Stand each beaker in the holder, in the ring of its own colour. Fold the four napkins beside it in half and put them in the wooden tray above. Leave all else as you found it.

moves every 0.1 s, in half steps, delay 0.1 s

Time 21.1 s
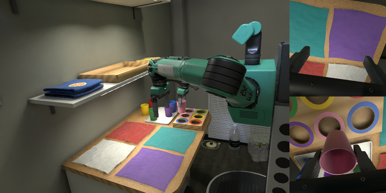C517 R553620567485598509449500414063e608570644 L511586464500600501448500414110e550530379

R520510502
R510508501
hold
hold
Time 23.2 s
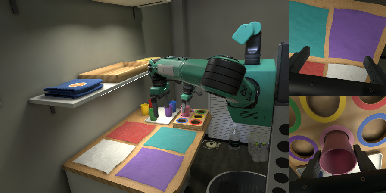C517 R556631568485599509448500414063e609576645 L511586464500600501448500414110e550530379

R503510501
R503510501
R501510502
R501510502
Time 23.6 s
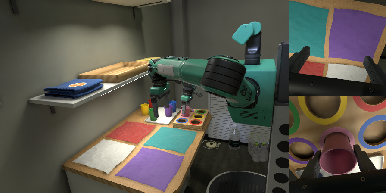C517 R556633568485598509448500414063e609577645 L511586464500600501448500414110e550530379

R503498501
R502496499
hold
hold
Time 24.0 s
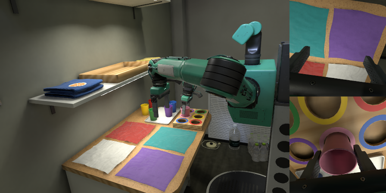C517 R556633568485599509448500414063e609577645 L510586464500600501448500414110e550530379

hold
hold
R501498502498500501511
hold
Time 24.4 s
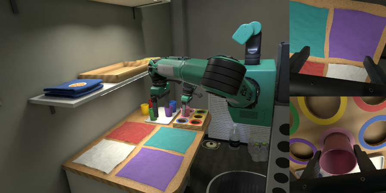C517 R556633568485599509448500414065e610577645 L511586464500600501448500414110e550530379

hold
hold
R502500499
hold
hold
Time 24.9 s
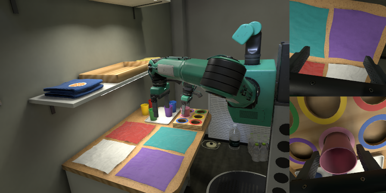C517 R556633568485599509448500414074e610578645 L511586464500600501448500414110e550530379

R503498501
hold
R503496501
R503490501
R503480501
R503468501
